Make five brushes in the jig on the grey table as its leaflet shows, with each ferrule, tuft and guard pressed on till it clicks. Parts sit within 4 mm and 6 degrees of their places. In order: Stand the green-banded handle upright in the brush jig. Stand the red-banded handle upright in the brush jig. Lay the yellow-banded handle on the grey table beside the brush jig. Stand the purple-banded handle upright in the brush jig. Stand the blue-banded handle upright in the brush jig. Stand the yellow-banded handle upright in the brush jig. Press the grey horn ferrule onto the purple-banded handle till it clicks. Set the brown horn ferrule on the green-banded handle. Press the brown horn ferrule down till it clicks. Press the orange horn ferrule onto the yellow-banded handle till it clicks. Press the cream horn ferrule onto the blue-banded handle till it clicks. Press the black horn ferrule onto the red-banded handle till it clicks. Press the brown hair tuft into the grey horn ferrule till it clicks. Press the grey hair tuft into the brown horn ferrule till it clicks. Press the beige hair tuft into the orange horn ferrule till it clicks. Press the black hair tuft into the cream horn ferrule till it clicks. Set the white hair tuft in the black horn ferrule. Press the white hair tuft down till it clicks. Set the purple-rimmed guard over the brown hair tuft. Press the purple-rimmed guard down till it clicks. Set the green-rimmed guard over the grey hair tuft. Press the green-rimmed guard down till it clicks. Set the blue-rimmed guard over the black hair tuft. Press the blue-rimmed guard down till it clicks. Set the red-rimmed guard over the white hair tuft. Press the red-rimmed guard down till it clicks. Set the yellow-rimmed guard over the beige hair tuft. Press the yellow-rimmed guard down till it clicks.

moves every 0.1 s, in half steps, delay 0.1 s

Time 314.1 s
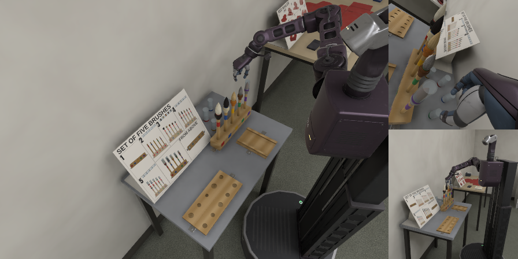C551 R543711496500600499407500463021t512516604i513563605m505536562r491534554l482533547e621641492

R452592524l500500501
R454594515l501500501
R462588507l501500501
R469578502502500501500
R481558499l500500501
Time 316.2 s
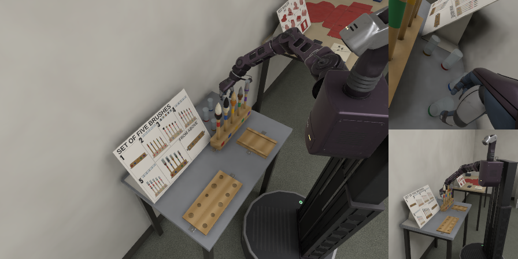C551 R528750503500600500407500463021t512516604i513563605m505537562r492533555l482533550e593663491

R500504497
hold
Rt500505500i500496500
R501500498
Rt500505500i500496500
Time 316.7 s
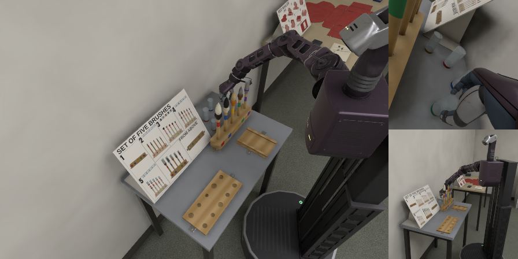C551 R528752503500600500407500463017t512519604i513560605m505537562r492533555l482533550e593664491

Rt500504500i500496500
Rt500504500i500496500
Rt500504500i500495500
Rt500502499i500497499
Rt501507498i501493498m500500499r500501499l500500499
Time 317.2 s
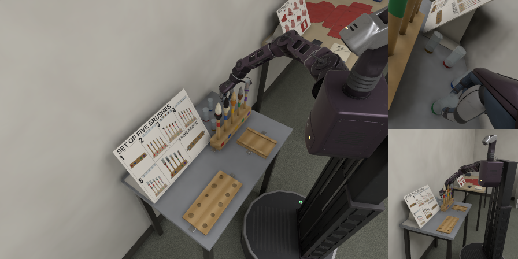C551 R528752503500600500407500463012t512522605i512557606m505537562r492533555l482533550e593664491

R498500499t501512496i502489496m500500497r500500497l501500498
Ri502489497
R500496497t501512497i502489497m500500497r500500498l501500498
R501484498m500500497r500500498l500500498e512498501
R502468497r500500498
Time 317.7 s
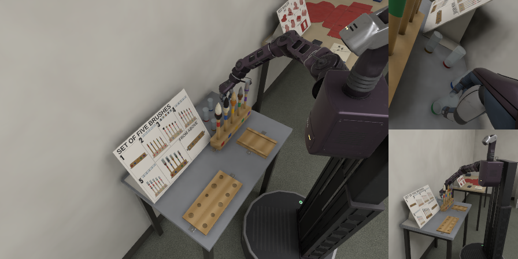C551 R528751503500600500407500463011t513524604i513556605m506537558r492534552l482533547e593664491

R508444496500496500500m500500497r500500498l500500498
R511424496500492500500
R517406490500490500500m500500498r500500498l500501498
R522394484500490500500m500500498r500500498
R523388475500490500500
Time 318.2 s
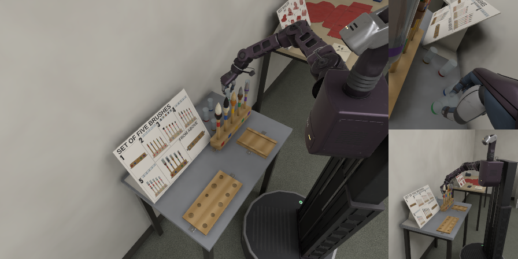C551 R532732501500600500410500457011t513524604i514556605m506537555r492534549l482534544e603652494

R525388469500488500500
R523390462498488499500m500501499r500501499l500501499
R522394457498488499500
R521398448498488499500
R520400443500488500500
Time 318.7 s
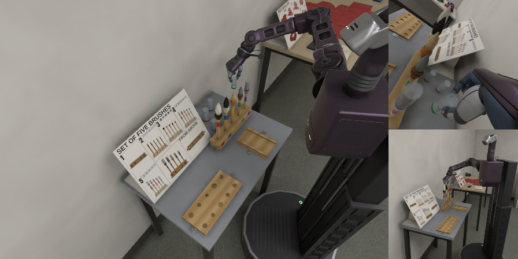C551 R537707493500600500414500449011t513524604i514556605m506538553r492534548l482535543e615642493

R518408436498488499500r500501499l500500499e537480490
R516418432498488499500e529488491
R510442436498490499500e519494494
R507464443499492502500e511494496
R504492458
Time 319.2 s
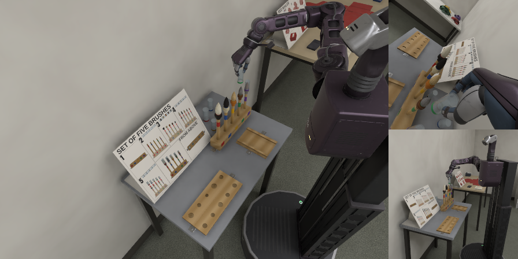C551 R541688478500600501419500441011t513524604i514556605m506538553r492535547l481535543e624636491

R501510476498496499500
R498512489498498499500
hold
hold
R500500497
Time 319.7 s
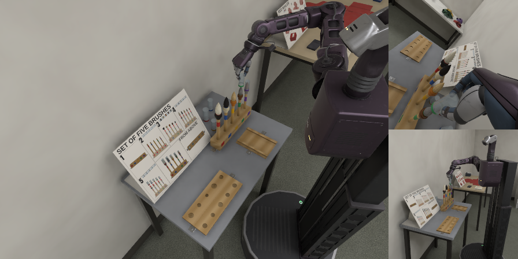C551 R542689474500600500420500440011t513524604i514556605m506538553r492535547l481535542e624636491

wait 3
R497502498
hold
Rt502512497r499501500
hold
hold
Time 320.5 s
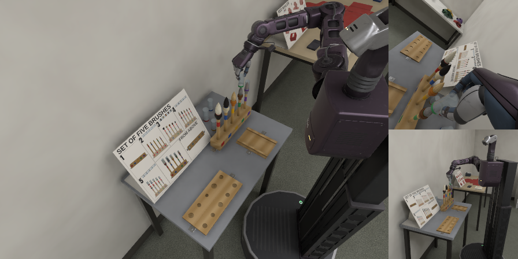C551 R541689474500600500420500440011t513524604i514557605m506538553r491536547l481535542e624636491

R501500498
R501504498502500501500
R501516498
R500528497
R500540497
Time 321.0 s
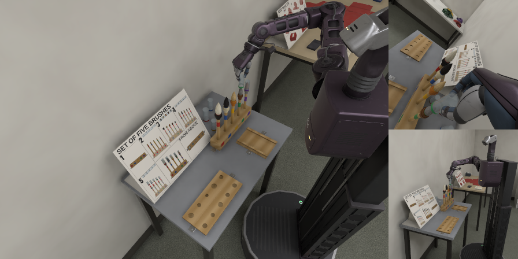C551 R542692474499600500420500440011t514524604i514557605m506538553r491536547l481535542e624636491

R500544497
R500542497
R500534497
R500524497
R498516499501500498500
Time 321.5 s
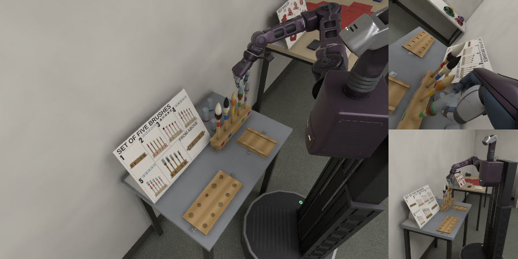C551 R542701474499600500420500440011t514524604i514557605m506538553r491536547l481535542e622638491

R497510498
R497508498t500509498i500491498
R500506497t500503499i500497499
Rt500499500i500501500
R500500497t500497500i501503500
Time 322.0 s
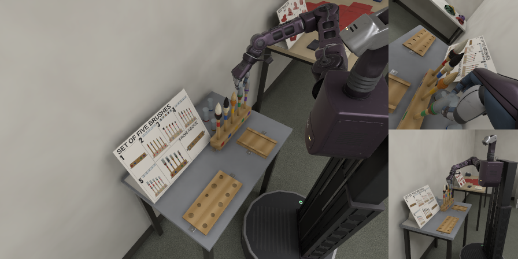C551 R542704474500600501420500440012t513523604i513557605m506538553r491536547l481535542e621638492

R500498497t500497500
R498488499
R498474499497500500500t500497500m500499502r500500501l500500501
R500470497m500500505r500500503l501498504
R500474497500500500500i499501500m500500505r500499503l500499503
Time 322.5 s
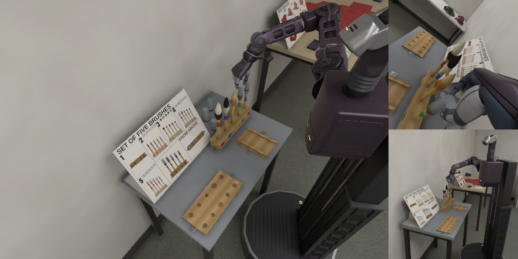C551 R542700474500600499420499440017t513519604i514560605m506537555r491536548l481535544e622638491

Rt499499500m500500505r500498505l501498505
Rm500499504r500499503
Rm500499504r500500503l501499503
Rt500510500i500490500r500499503l500500502
R500498497t500504500i500497500
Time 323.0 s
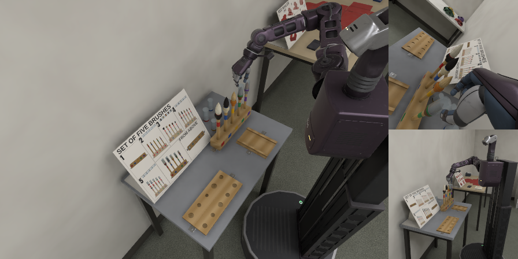C551 R541698474500600500420500440016t513519604i513559605m506536562r491535554l482533549e622637491

Rt500503500i500497500l500500501
Rt500503500i500496500
Ri500496500
Ri500496500
Rt500501500i500499500
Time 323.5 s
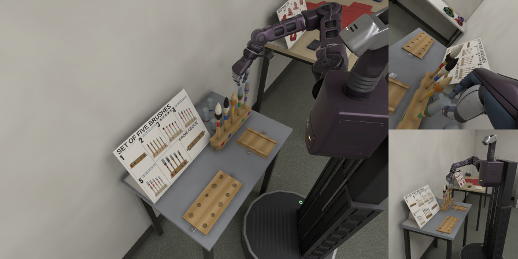C551 R542698474500600500420500440006t513526604i513552605m506536562r491533555l482533550e622637491

Rt500505499i501494499m500500499
Rt500502500i500498500m499500500
Rt500504499i500496499
Rt500498500i500502500m500500501
Rt500503499i500497499m501500500
Rt500508498i501493498m500500498r500501498l501501498
Rt501511497i502489497m500500497r500500497
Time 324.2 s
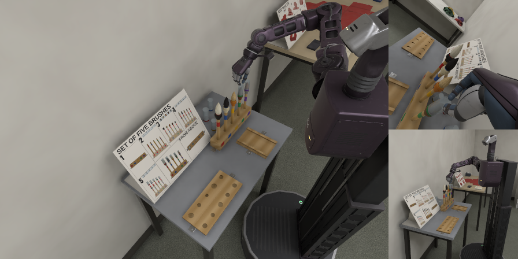C551 R542698474500600500420500440002t513529604i513549604m505536562r491533555l482533550e622637491

Rt501509497
Rt500494502i499506502m500500502r500500502l500500501
R500506497r500500502
R500516497
R500524497r500500501l500500501
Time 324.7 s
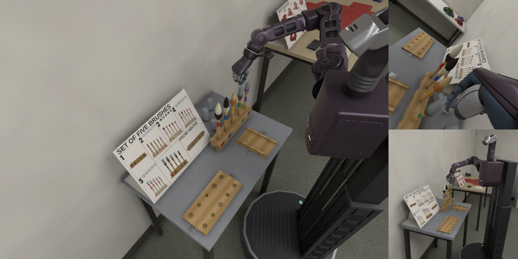C551 R542699474500600500420500440000t513530604i514548605m505536562r491534555l482533549e622637491

R501528498
R500532500i500503501
hold
R499524502t500498501i499504501
R499510502
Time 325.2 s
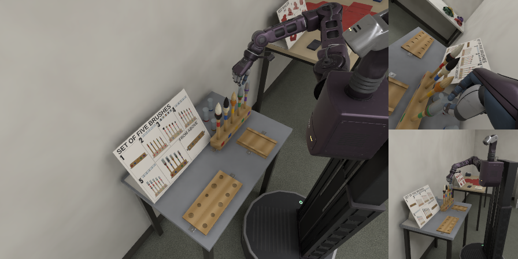C551 R542699473499600500420499440000t513529604i514548605m505536563r491534555l482533550e622637491

R497502500
R498494499i499505502
R501492496t500484501i499518501
Rt500487500i499518500
R498496496t500490499i500509499
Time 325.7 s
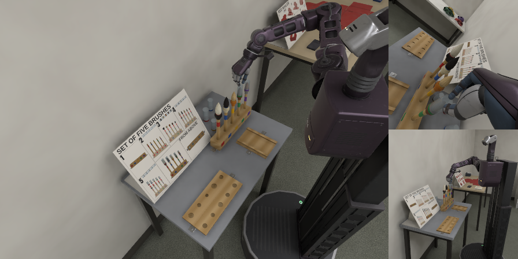C551 R542699474500600500420500440007t513526605i513554606m505537563r491534555l482533550e622637491

Rt500497499i500501499
Ri500497500
Ri500498500
hold
hold
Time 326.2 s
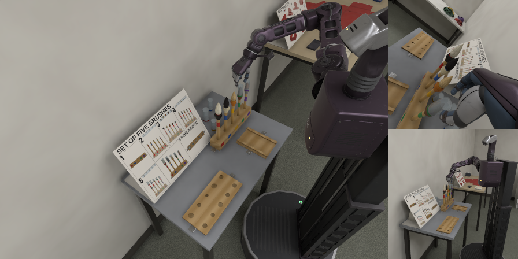C551 R541698474500600500420500440021t513516604i512563606m505536563r491534555l482533550e622637491

R500504497
R500512497
R500518497
R500518497
R500514497t500504500i500494500
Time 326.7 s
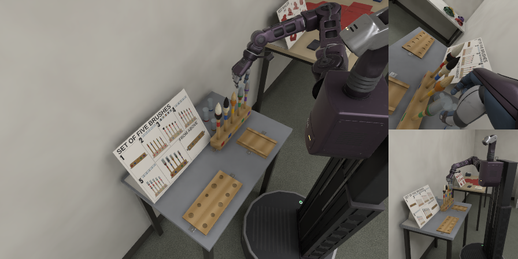C551 R542701474500600500420500439021t513516604i512563605m505536563r491534555l482533550e622638491

R500508497
Rt500504500i500494500
Rt500504500i500494500
R498500499t500504500i500494500
Rt500499500i500497500
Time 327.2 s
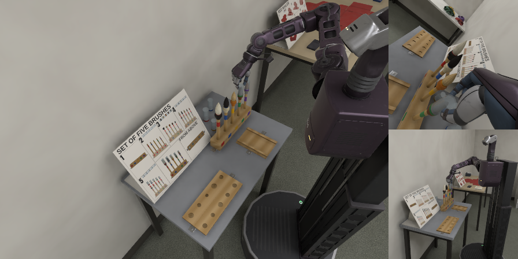C551 R542702474500600500420500440014t513520604i512556606m505536563r491534555l482533550e621638491

R500498497t500504499i501494498m500500499
R500492497t501510498i502490497m500500497r500500498l500500498
R500490497t501514497i502488496l501500498
Rm500500497r500500497
Rt501514496i502488496m500500497l501500498
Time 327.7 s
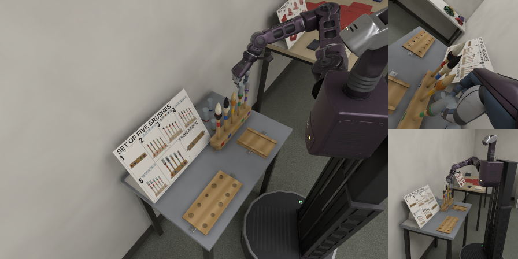C551 R541701474500600500420500439012t513521604i513554605m505537560r491534554l482533548e622638491

Rr500500498
Rm500500497r500500498l500500498
hold
R500502497t501513497i501487496m500500497r500500498l500500498
R500506497t501511498i501489497
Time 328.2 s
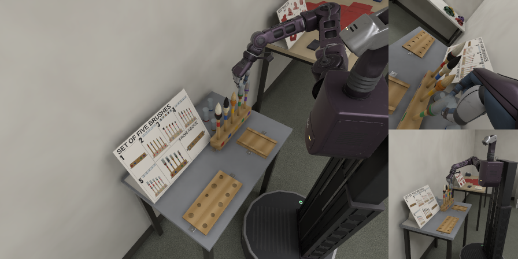C551 R542701474500600500420500440011t513522604i514554605m505537556r492533551l482533546e622638491

R500506497t500505499i500495499m500500499l501500500
R498504499t500499500i501501500m500500502r500500501l500500501
R498502499t500497500i501503500m500500502
Rt500501500i501499500
R500488497t500499500i500501500
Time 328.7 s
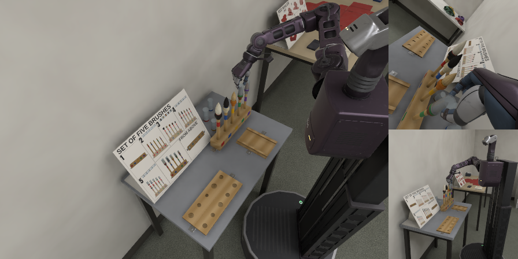C551 R541702474500600500420500440015t513519604i514557606m505537556r492533551l482533546e621638491

R498474499t500494500i500507500m500500501r500500501
R490474507500502500500t500492500i499509500m500500503r500500502l500500501
R479490519500504500500t500495500m500500504l501499502
R463516533500508500500i499503500m500500504r500500502l501499502
R451538543500510500500m500500503r500500502l501499502
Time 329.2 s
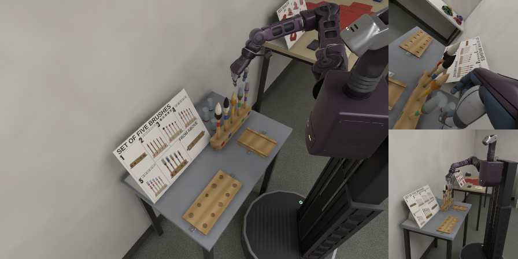C551 R538699477500600500419500442025t513514605i513565606m505536560r492533553l482533548e619639492

R440558550500512500500
R434570553500514500500m500500501l500500501
R430578550503514500500r500501501l500500501
R430584548503514500500e421552499
R431586543502514501500e418550494
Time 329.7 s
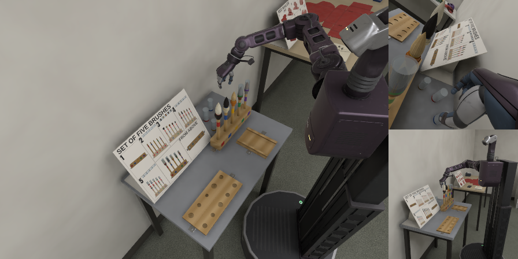C551 R522717490500600499413500451025t513514604i513565606m505536562r492534555l482532549e602651494

R434588538502516501500l500501501e418554486
R441584533502514501500
R451580526503512500500
R465564517502510501500
R480548507
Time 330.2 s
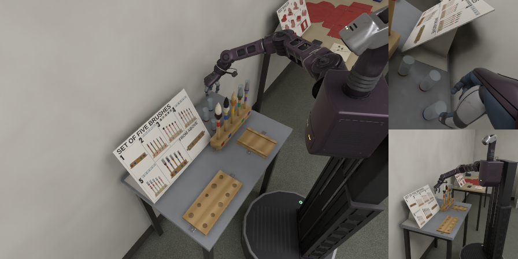C551 R508737498501600499408500461025t513514604i513565606m505536562r492534555l482533550e584664489

R493526502502504501500
R498510499
R501500498
hold
hold
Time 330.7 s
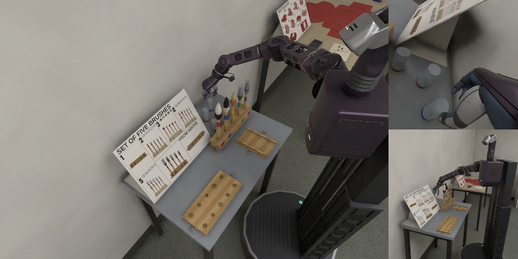C551 R507741499500600499407500462025t513514604i513565606m505536562r492534555l482533550e582667487

hold
hold
R501496498
hold
hold
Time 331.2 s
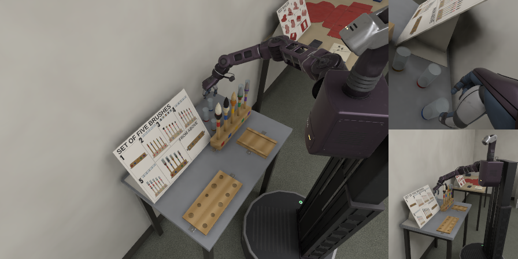C551 R507741499500600499407500462025t513514604i513565606m505536562r492534555l482533550e582667488

R502498497
hold
hold
R500518497
R498536496
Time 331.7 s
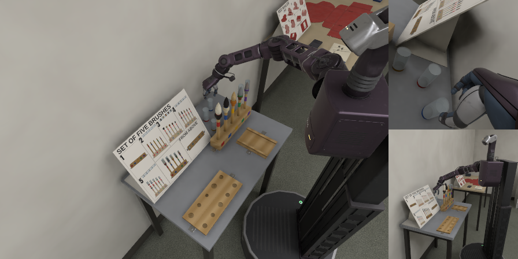C551 R507742499500600499407500462025t513514604i513565606m505536562r492534555l482533550e582667487

R498542496
R500534497
R502518497
hold
hold
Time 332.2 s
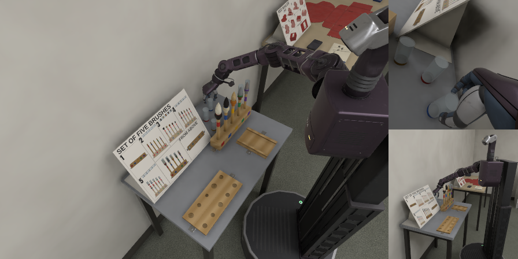C551 R507749499500600499407500462025t513514604i513565606m505536562r492534555l482533550e579672485

Rt500505500i500494500
hold
R500500497t500505500i500494500
Rt500504500i500493500
Rt500504500i500493500
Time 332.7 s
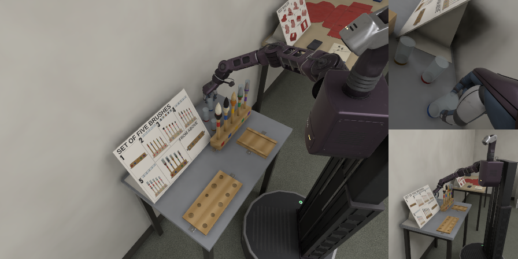C551 R507749499500600499407500462018t513518605i513559606m505536562r492534555l482533550e579672485

R501498498t500502500i500497499
Rt500507499i501493498m500500499r500500499l500500499
Rt501513497i502489496m500500497r500500497l500500498
R501496498t501514496i502487496
R501484498t501515496i502486496m500500497l501500498
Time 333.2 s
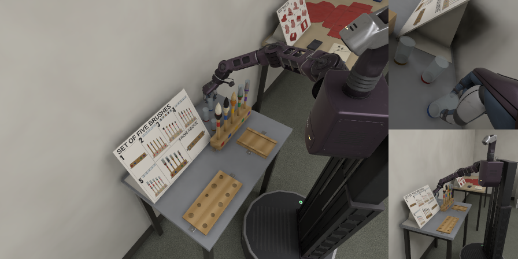C551 R507749499500600499407500462015t513519605i513556605m506537560r492534553l482533549e579672485

R501466496m500500497r500500498l501500498
R508440486t501514497r500500498
R515420474m500500497r500500498l500500498
R521402461e552426534
R524396451m500500497r500500498l500500498
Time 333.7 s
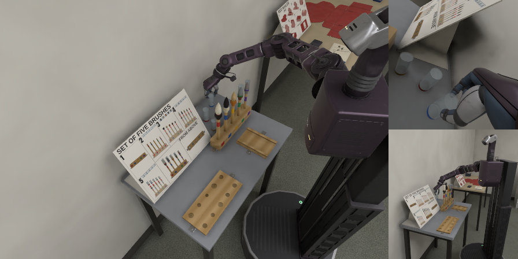C551 R509736496500600500407500462015t512519604i513556605m506537556r492534551l482533546e585665489

R526392445
R524392441
R524394438m500501499r500501498l500501498
R523396435
R523398432
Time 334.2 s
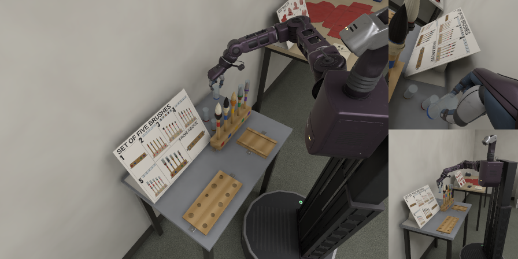C551 R515707480500600500407500463016t512519604i513556605m506537553r492535548l482534544e601648494

R522400429
R521402428r499501499l500501499
R520402425
R517410423
R516420422
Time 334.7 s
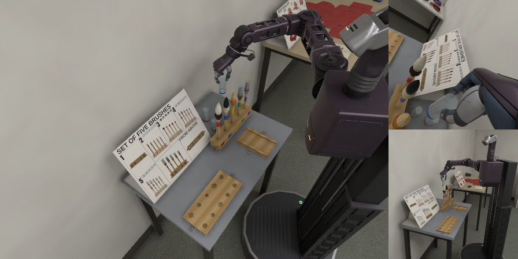C551 R521683463500600500407500463016t512519604i513556605m506538553r491535547l482535542e604644494

R512444430500500500500
R511470441
R507498460
R503514475
R500516490
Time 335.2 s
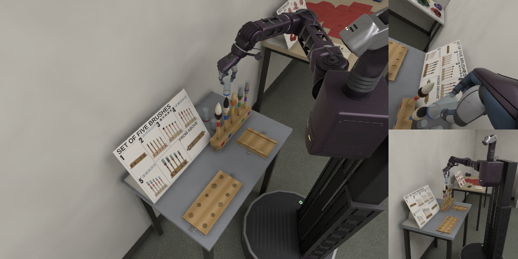C551 R523677450500600500407500463016t512519604i513556605m506538553r491536547l482535542e601644494

hold
hold
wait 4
R498502499
hold
R500500497
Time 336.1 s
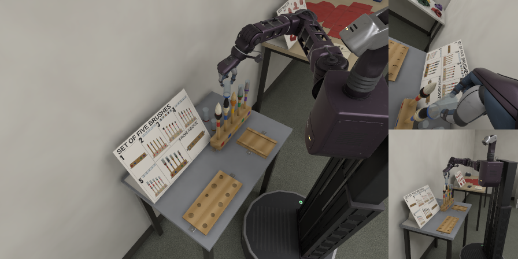C551 R523678450500600500407500463016t512519604i513556605m506538553r491536547l482535542e601644494

hold
hold
R498500496497500498500
R495504494494500498500
R495520494
R498536496
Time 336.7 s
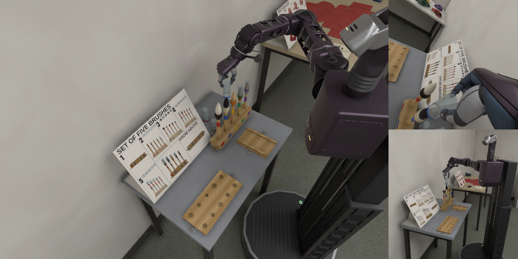C551 R522679450501600497407499462016t512519604i513556605m506538553r491536547l482535542e600644494

R502548497
R501552498
R500552497
R500546497
R500532497
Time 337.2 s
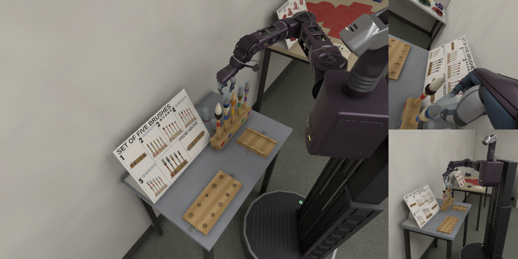C551 R522690450501600497407499463016t512519604i513556605m506538553r491536547l482535542e601646494

R500518497
R500510497
R498508499t501511498i501490498
R500506500t500504499i500497499
Rt500499500i500501500
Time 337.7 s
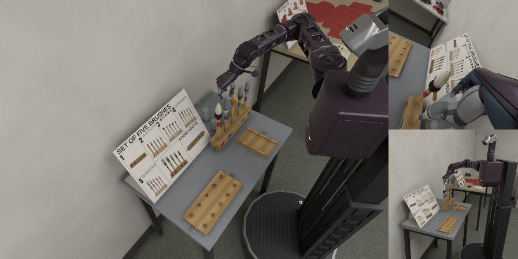C551 R522695450500600497407499463016t512519604i512557605m506538553r491536547l482535542e601647494

Rt500497500i500503500
R500500497501500498500t500495500i500505500
R500488497503500500500
R500476497506500502500t500498500i500504500m500500502r500500501l500500501
R501472496m500499505r500499503l500499503
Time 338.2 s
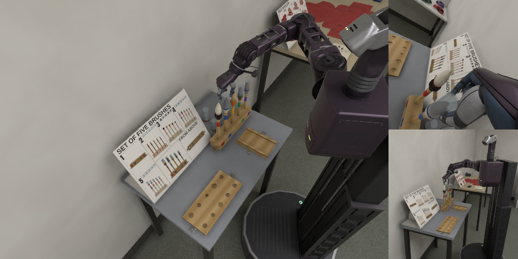C551 R522694450501600498407500463023t512514604i512562605m506538553r491536547l482535542e600647494

R501476496t500501500m500500505r500498507l501498505
R500486497m500500505l500499503
Rm500500505r500500503l501498503
Rr500500502l501499502
Rt500506500i500494500r500500502l501499503
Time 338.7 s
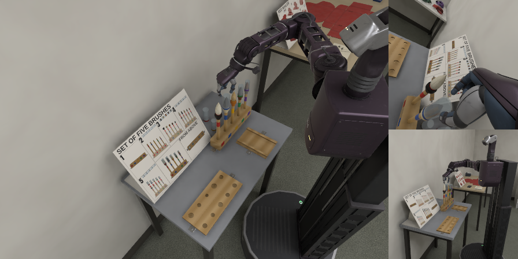C551 R522690450500600500407500463023t512515604i512563605m506537560r491534553l482533547e600646494

Rt500502500i500497500
Rt501506499i501493499m500500499l500501501
Rt500504500i500494500m500500501
Ri500495500
Ri500497501l500500501
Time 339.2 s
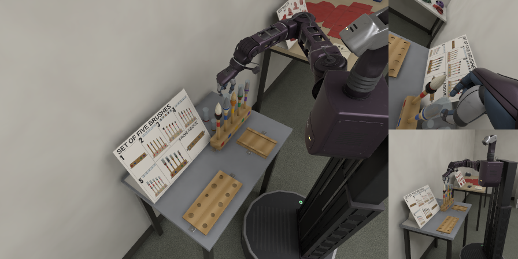C551 R522690450500600500407500463013t513521604i513556605m506537562r491534555l482533549e600646494

Rt500503500i500497500
Rt500504500
Rt500501500i500497499
Rt500505499i501493498m500500499r500500499l500500499
Rt500501500i500498500r500500501
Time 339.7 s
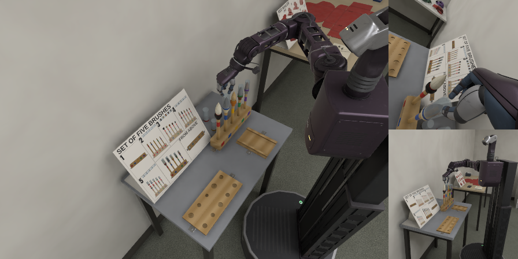C551 R522690450500600500407500463007t513525604i513551605m506537563r491534555l482533550e600646494

Rt501506499i501495499m500500498r500500499
Rt501509497i501492497m500500497r500500498l501500498
Rt500499501i500503501m499500501r500500501l501500501
R500502497r500500501
R500510497i499508502m500500502
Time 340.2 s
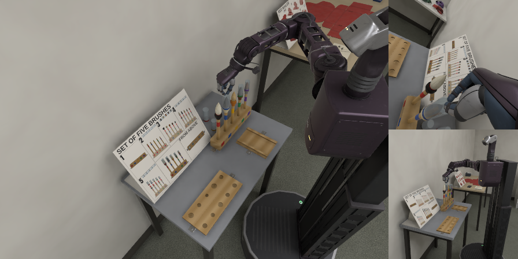C551 R522690450500600500407500463002t513528604i514549605m505537562r492533555l482533550e600646494

R500520497
R501526498
R501532498
R499532502
R498530503t499495501
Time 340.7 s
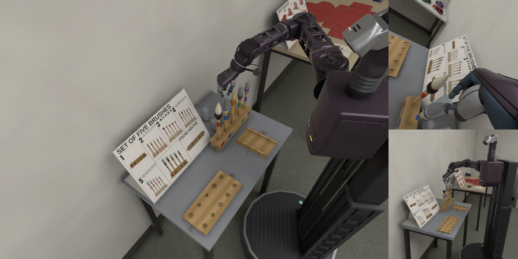C551 R523691449499600500407499463003t513530603i513553605m506537562r492534555l482533550e600647494

R496518502
R497506500t499493502
R497496500t500499501i500497499
R498492499t500502500i500495499m500500499r500500499l500500499
R500492497t500501500i500500499
